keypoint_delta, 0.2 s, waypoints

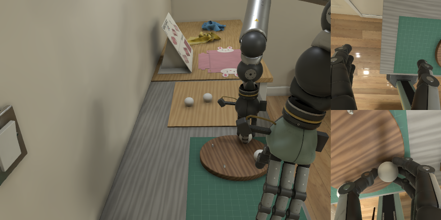R 232 571 894, 0 100 0, 28 0 96, 35, tips 0 -23 143, 23 21 145, 0 30 147, -23 20 145. L 160 396 442, -26 97 4, 11 -1 99, 126, tips 0 76 145, 23 -74 147, 0 -74 147, -23 -74 147. Base. Camera 617, -3 45 89, 100 7 0

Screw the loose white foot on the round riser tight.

R498499502487499523511500476t500517494i500494499m500481495r500494498 L500500500500500501500499501 B500500500
